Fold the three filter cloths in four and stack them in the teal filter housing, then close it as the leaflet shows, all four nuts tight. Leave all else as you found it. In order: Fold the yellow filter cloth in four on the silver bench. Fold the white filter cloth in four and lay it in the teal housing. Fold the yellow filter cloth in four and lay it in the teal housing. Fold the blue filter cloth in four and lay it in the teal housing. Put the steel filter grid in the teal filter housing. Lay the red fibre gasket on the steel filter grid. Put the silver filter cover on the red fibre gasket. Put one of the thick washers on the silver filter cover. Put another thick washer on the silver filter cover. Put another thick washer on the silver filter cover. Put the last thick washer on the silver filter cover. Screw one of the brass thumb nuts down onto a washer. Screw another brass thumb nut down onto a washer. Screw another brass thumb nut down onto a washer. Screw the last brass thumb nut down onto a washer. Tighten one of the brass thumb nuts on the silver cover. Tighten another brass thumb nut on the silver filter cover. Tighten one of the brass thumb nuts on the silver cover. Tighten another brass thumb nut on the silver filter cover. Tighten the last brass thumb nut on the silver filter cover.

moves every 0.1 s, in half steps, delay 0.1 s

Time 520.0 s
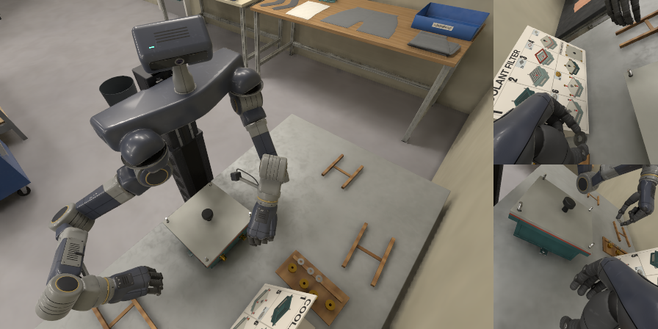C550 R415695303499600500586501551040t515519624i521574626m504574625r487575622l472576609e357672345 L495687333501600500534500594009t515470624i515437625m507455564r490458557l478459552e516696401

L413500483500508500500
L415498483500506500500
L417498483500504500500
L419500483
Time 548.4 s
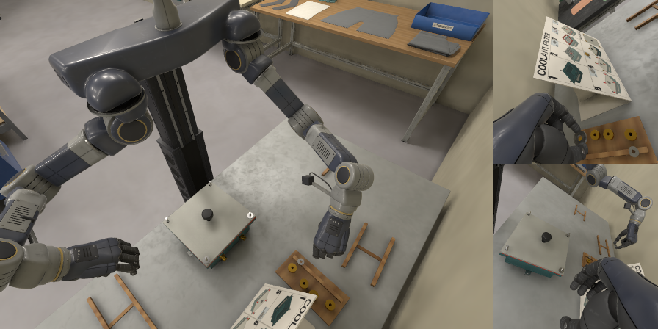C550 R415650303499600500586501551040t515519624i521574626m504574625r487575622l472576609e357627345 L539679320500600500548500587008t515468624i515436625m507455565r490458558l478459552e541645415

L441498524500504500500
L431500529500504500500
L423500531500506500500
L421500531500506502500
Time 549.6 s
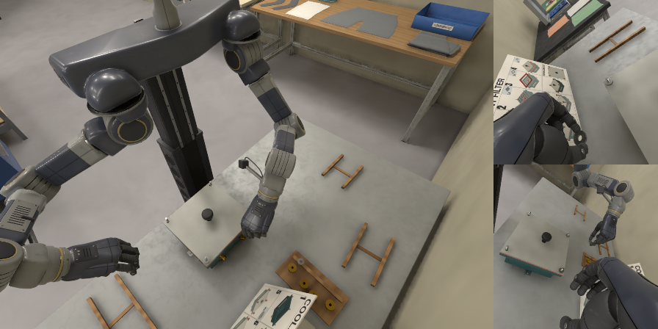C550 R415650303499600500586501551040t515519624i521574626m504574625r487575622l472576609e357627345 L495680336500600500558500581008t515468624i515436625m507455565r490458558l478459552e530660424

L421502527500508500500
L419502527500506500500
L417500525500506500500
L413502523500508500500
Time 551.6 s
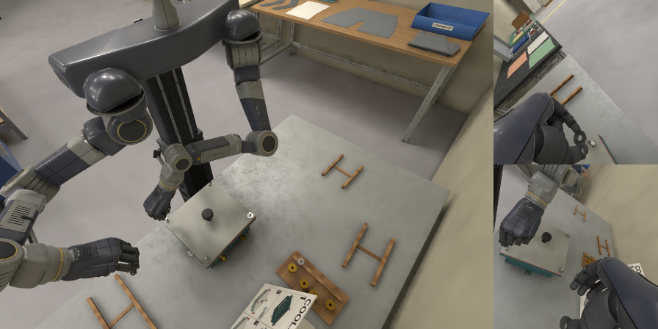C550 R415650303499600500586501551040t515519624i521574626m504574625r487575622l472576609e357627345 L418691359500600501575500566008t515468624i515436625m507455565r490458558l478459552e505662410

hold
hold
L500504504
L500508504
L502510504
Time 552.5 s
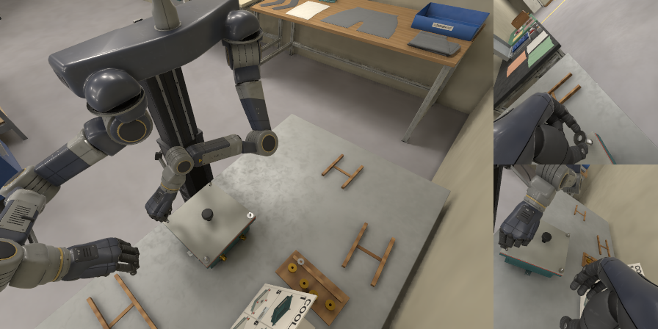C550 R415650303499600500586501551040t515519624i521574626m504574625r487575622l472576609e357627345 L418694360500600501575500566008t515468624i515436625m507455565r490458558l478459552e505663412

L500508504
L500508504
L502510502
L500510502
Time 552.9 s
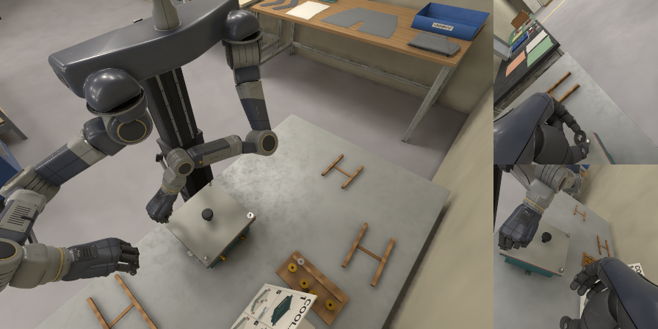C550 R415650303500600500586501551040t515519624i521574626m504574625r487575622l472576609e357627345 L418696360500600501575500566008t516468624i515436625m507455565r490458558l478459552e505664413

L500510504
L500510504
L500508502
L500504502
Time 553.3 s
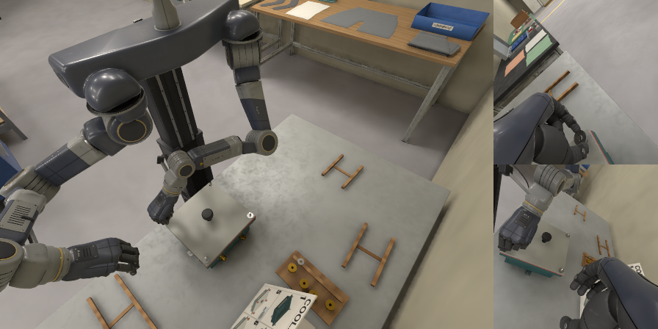C550 R415650303499600500586501551040t515519624i521574626m504574625r487575622l472576609e357627345 L418698360500600501575500566008t516468624i515436625m507455565r490458558l478459552e505664414

hold
hold
L500502504
L500506504
L500508502
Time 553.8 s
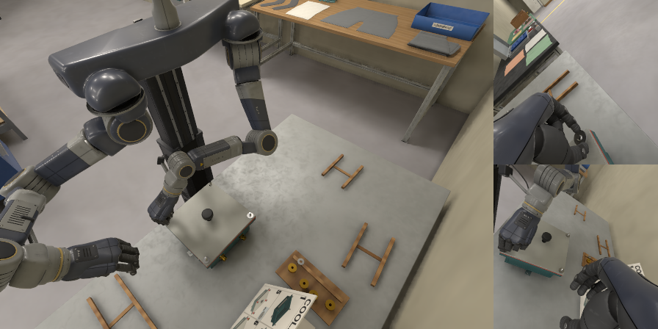C550 R415650303500600500586501551040t515519624i521574626m504574625r487575622l472576609e357627345 L418699360500600501575500566008t516468624i515436625m507455565r490458558l478459552e505664414

L500508502t499493498
hold
hold
hold
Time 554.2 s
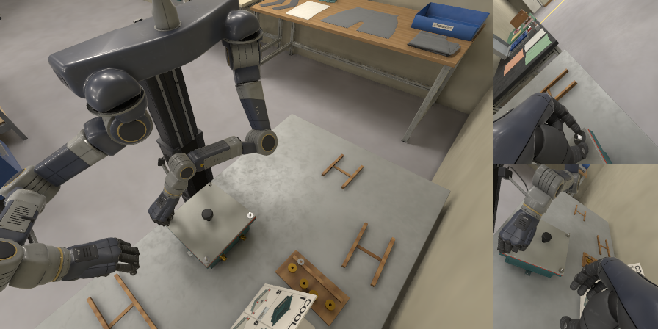C550 R415650303499600500586501551040t515519624i521574626m504574625r487575622l472576609e357627345 L418701360499600501575500566008t516468624i515436625m507455565r490458558l478459552e505665415

Lt501496499i501504499
Lt501500500i500501500
Lt500502500i500498500
Lt500503500i500497500
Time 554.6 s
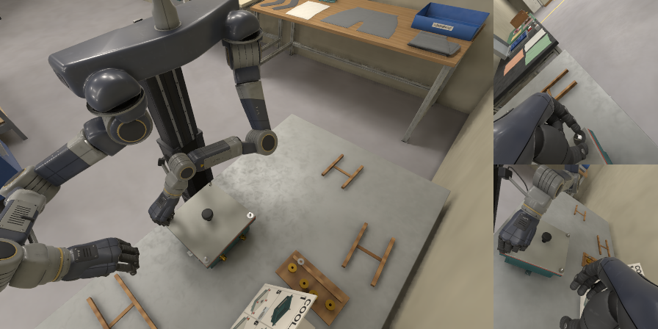C550 R415650303499600500586501551040t515519624i521574626m504574625r487575622l472576609e357627345 L418701360500600501575500566008t515468624i515436625m507455565r490458558l478459552e505665415

Lt500503500i500496500
Lt500507500i500494500m500500502r500500502l500500502
Li500496500m500501505r500500503
Lm500501507r500501504l501502505
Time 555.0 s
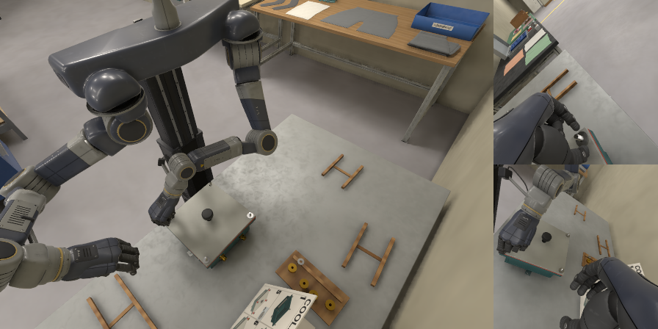C550 R415650303500600500586501551040t515519624i521574626m504574625r487575622l472576609e357627345 L418701360500600501575500566015t515473624i515431625m507455565r490458558l478459552e505665415

Lt500502500m500501506r500500504
Lm499500504l500500503
Lr500500502l500500502
Lr500500502l500500502
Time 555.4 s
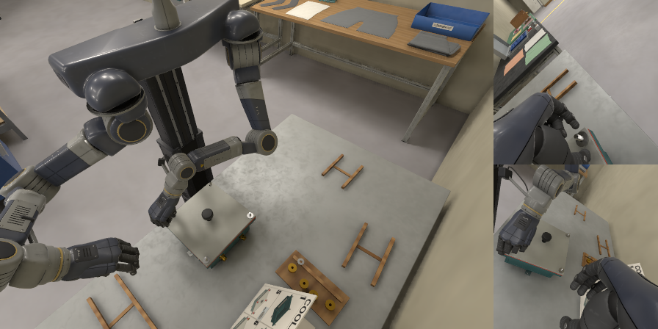C550 R415650303499600500586501551040t515519624i521574626m504574625r487575622l472576609e357627345 L418701360500600501575500566020t515477624i515429625m506456573r490458563l478460557e505665415

Lm500500501
Lr500501501
Lr500501501
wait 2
L500482504
L502464504e503486480
L506448504
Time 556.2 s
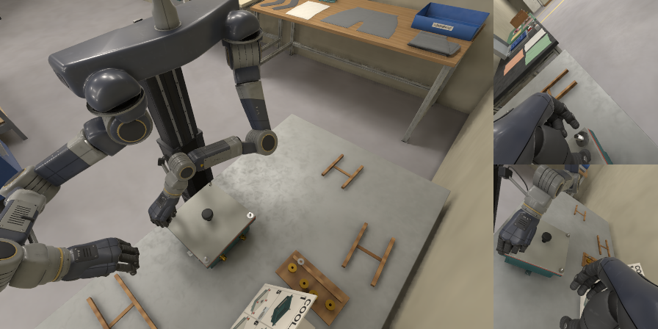C550 R415650303500600500586501551040t515519624i521574626m504574625r487575622l472576609e357627345 L418699360500600501575500566020t515478624i515429625m506456574r490460566l478461559e505665414

L518442503500498498500
L546448502500494498500
L574460501500488500500
L588478501500486500500
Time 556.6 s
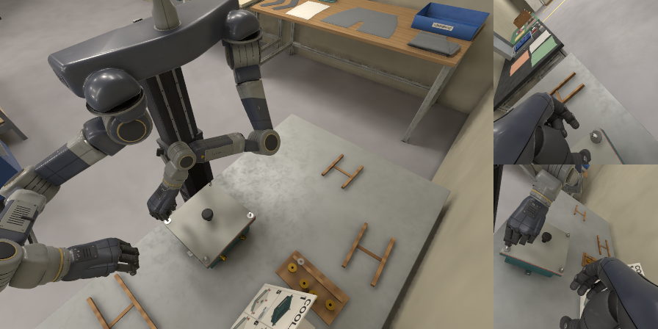C550 R414650302500600500586501551040t515519624i521574626m504574625r487575622l472576609e357627345 L423688360500600500574500568020t515478624i515429625m506456574r490460566l478461559e508662412

L588492499500486500500
L588500495500486498500
L590502490500486498500
L590502486500486498500
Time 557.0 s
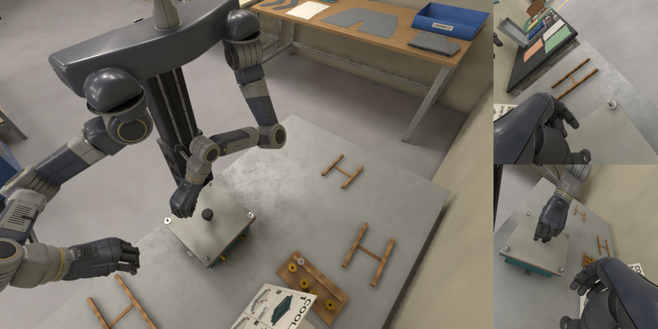C550 R415650303500600500586501551040t515519624i521574626m504574625r487575622l472576609e357627345 L443685358500600500566500575020t515478624i515429625m506456574r490460566l478461559e514667423

L591502484500486498500e517508537
L595502484500484500500e517504533
L595502484500484500500
L593504482500484500500
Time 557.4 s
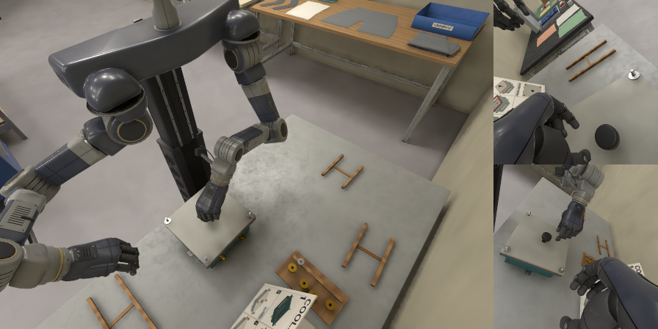C550 R415650303500600500586500551040t515519624i521574626m504574625r487575622l472576609e357627345 L463686354500600500557500582020t515478624i515429625m506456574r490460566l478461559e517669433

L591504478500484498500
L589504476500484498500
L589504476500484500500
L587504475500484500500
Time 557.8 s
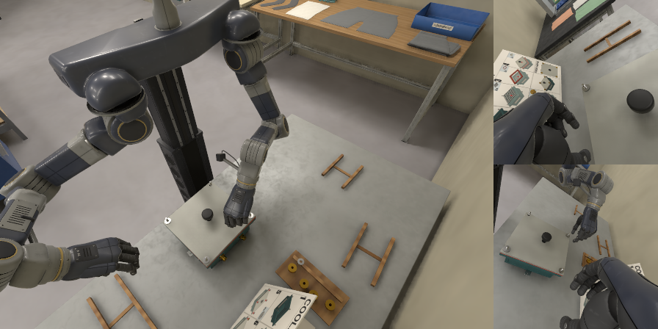C550 R415650303500600500586501551040t515519624i521574626m504574625r487575622l472576609e357627345 L483687349500600500547500588020t515478624i515429625m506456574r490460566l478461559e520669437

L587506473500484500500
L591514468500482498500
L595520466500480498500
L595528464500480500500e526484491
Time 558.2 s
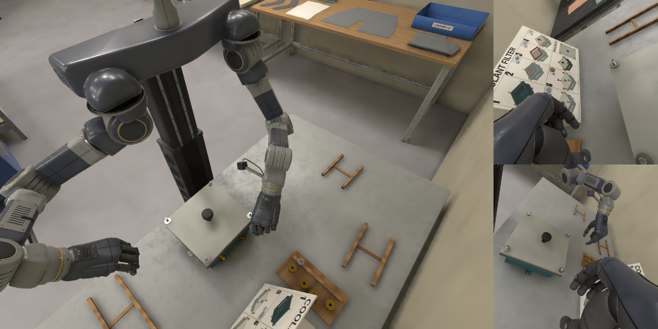C550 R415650303499600500586501551040t515519624i521574626m504574625r487575622l472576609e357627345 L503689342500600500535500594020t515478624i515429625m506456574r490460566l478461559e524667437

L591534464498480500500e526484489
L585540467498482498500
L575544469498486498500
L557548474498490500500
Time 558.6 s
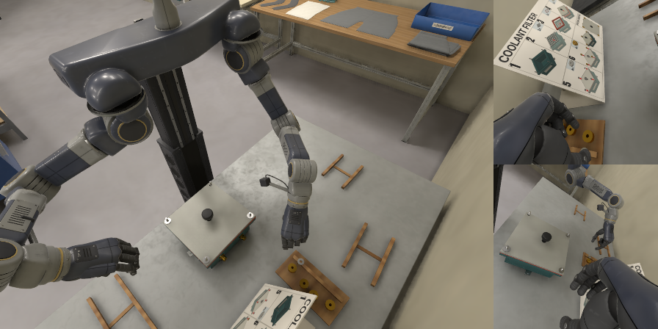C550 R415650303500600500586501551040t515519624i521574626m504574625r487575622l472576609e357627345 L523697334500600501521499598020t515478624i515429625m506456574r490460566l478461559e529664434

L539552478500494500500
L523558485
L514562491498498498500
L506556496
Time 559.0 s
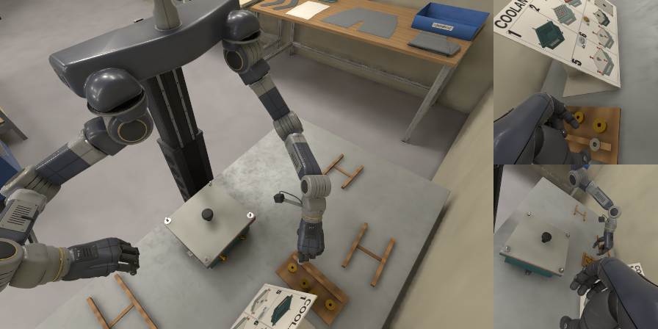C550 R415650303499600500586501551040t515519624i521574626m504574625r487575622l472576609e357627345 L533708329500600501516499599020t515478624i515429625m506456574r490460566l478461559e530662430

L502544500
L500522502
L498506504
hold
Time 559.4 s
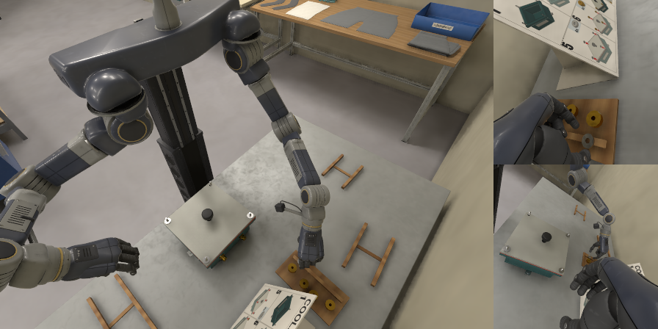C550 R415650303499600500586501551040t515519624i521574626m504574625r487575622l472576609e357627345 L534718328500600500516500599020t515478624i515429625m506456574r490460566l478461559e528663429

hold
L500500502
L500504502
L500508502
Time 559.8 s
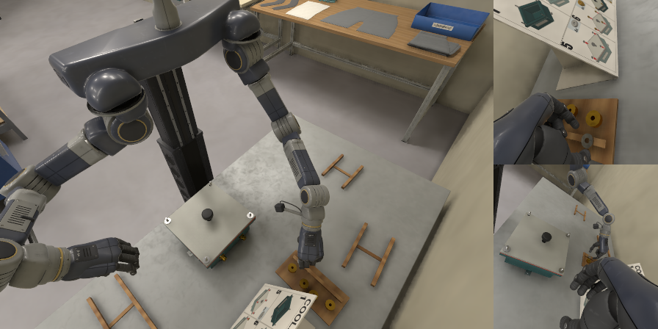C550 R415650303499600500586501551040t515519624i521574626m504574625r487575622l472576609e357627345 L534718328501600500515500599020t515478624i515429625m506456574r490460566l478461559e528663430

L498512504
L498514504
L500514502
L500512502
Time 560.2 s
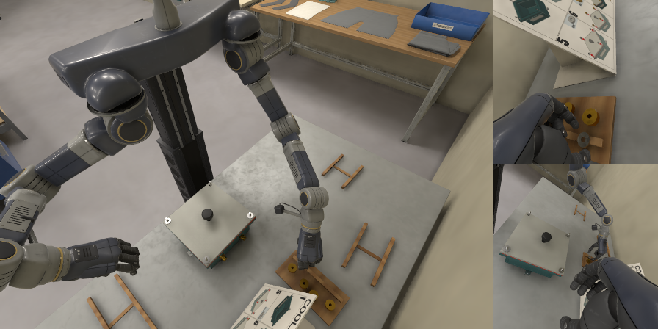C550 R415650303500600500586501551040t515519624i521574626m504574625r487575622l472576609e357627345 L533721328500600500515500599020t515478624i515429625m506456574r490460566l478461559e528663429

L500510502
L500510502
L500506502
hold
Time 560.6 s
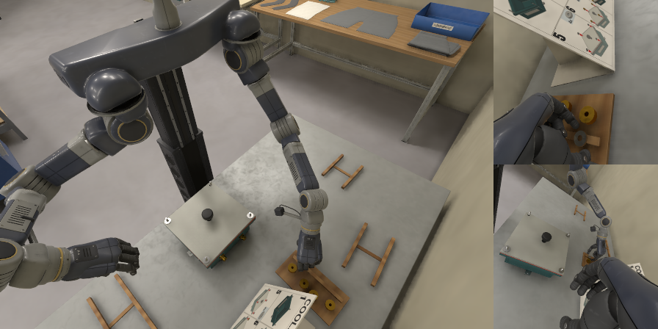C550 R415650303499600500586501551040t515519624i521574626m504574625r487575622l472576609e357627345 L533724328500600500515500599020t515478624i515429625m506456574r490460566l478461559e527663429

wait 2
Lt500495500i500504500
hold
Lt500495500i500504500
Lt500495500i500505500
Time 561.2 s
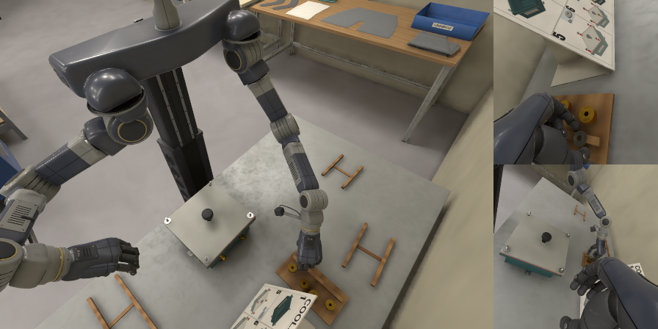C550 R415650303499600500586501551040t515519624i521574626m504574625r487575622l472576609e357627345 L534724328501600500516500599015t515473624i516432625m506456574r490460566l478461559e527663429

Lt500496500
Lt500496500i500505500
Lt500500499i500501500
Lt500496499i500505499m500500499r500500499
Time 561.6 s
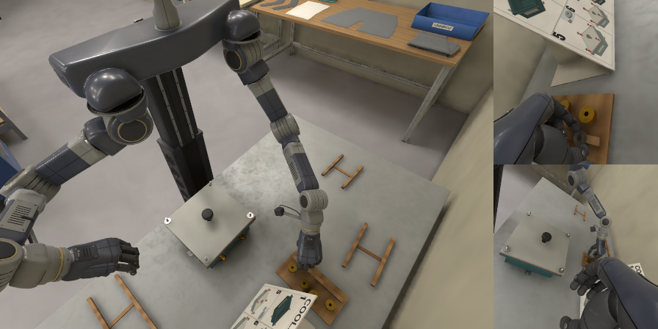C550 R415650303500600500586501551040t515519624i521574626m504574625r487575622l472576609e357627345 L534724328501600500516500599009t515470625i516435626m506456574r490460566l478461559e527663429

Lt500493498i500507498m500500497r500500497l501500497
hold
Lt500493498i501507498m500500497r500500497
Lm500500497r500500497l501500498
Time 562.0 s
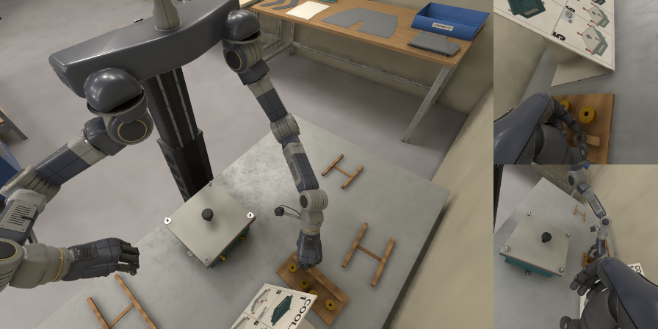C550 R415650303499600500586501551040t515519624i521574626m504574625r487575622l472576609e357627345 L534724328501600500516500599008t515469624i515436625m506456572r490460563l479461557e527663429

Lm500500497l500500498
Lm500500497r500500497l500500498
hold
Lm500500497r500499498l500499498
hold
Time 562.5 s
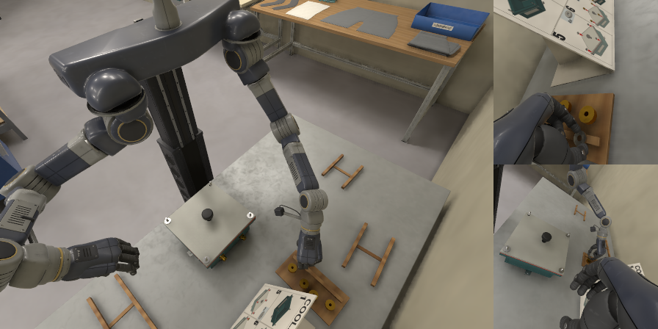C550 R415650303499600500586501551040t515519624i521574626m504574625r487575622l472576609e357627345 L534724328501600500516500599008t515469624i515437625m506456567r490460559l479461554e527663429

hold
L500486502m500499499r500499499l500499499
L498468504
L496452506
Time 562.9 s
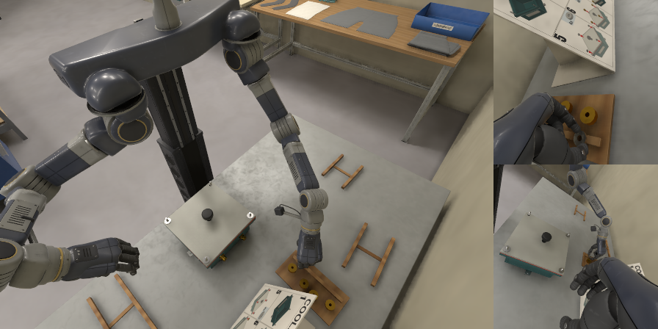C550 R415650303499600500586501551040t515519624i521574626m504574625r487575622l472576609e357627345 L534722328501600500516500599008t515469624i515437625m506455565r490458558l478459552e527663429

L492442510500504502500
L483432519500510502500e515496513
L471426529500516500500
L463434537500518500500
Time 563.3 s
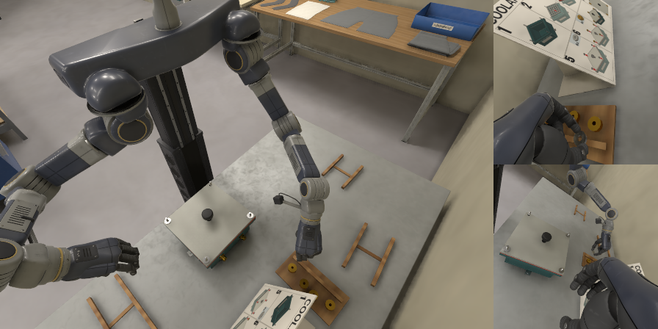C550 R415650303500600500586501551040t515519624i521574626m504574625r487575622l472576609e357627345 L531709330500600500520500598008t515469624i515437625m506455565r490458558l478459552e529663431

L458444540500520500500
L454450542502522500500
L450452546502522502500
L446456550500522502500
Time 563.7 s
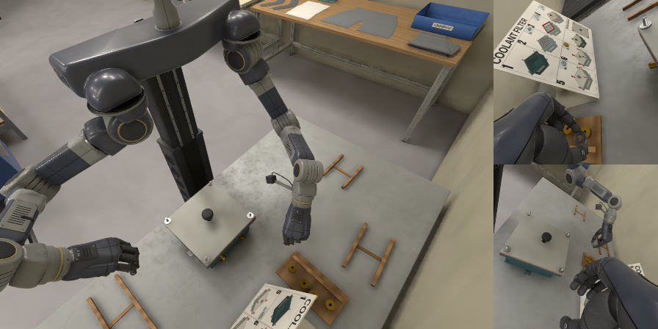C550 R415650303500600500586501551040t515519624i521574626m504574625r487575622l472576609e357627345 L521696339501600500535500594008t515469624i515437625m506455565r490458558l478459552e529664436

L442462554500524500500
L440468556502524500500
L438474556502524502500
L438480556502526502500e485510521
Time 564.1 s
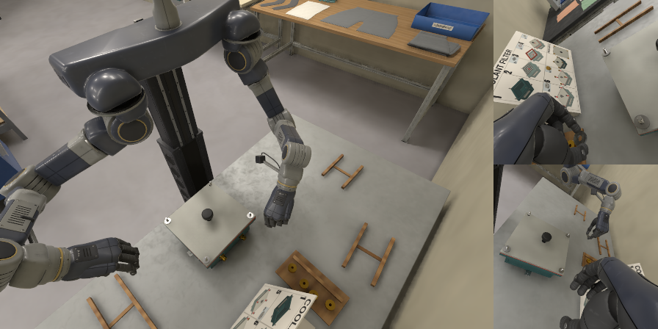C550 R415650303500600500586501551040t515519624i521574626m504574625r487575622l472576609e357627345 L509688350500600499550500586008t515469624i515437625m506455565r490458558l478459552e525667441

L438486554502526500500e485510521
L440492554500526500500
L438494554500528500500
L438494556502528502500
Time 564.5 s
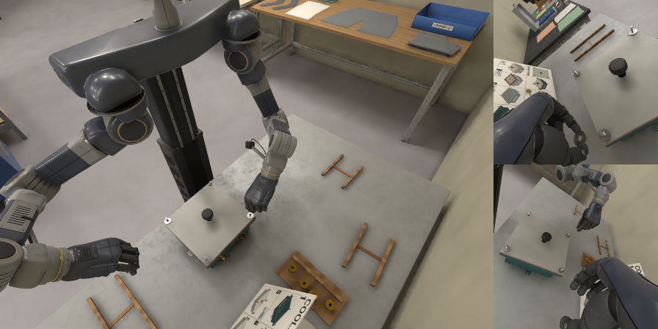C550 R415650303499600500586501551040t515519624i521574626m504574625r487575622l472576609e357627345 L496686361500600499566500575008t515469624i515437625m506455565r490458558l478459552e520670446

L438494556502528502500
L436496557500528500500
L438498556500528500500
L438498556500526500500
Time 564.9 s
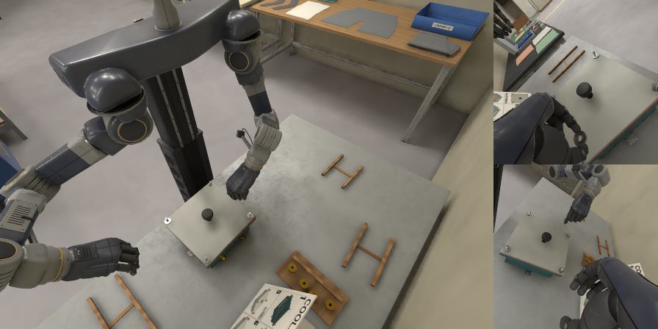C550 R415650303499600500586501551040t515519624i521574626m504574625r487575622l472576609e357627345 L482685373500600499581500559008t515469624i515437625m506455565r490458558l478459552e512673451

L436500557502524500500
L434500559502524500500
L432500561500524500500e365498531
L430502563500524500500
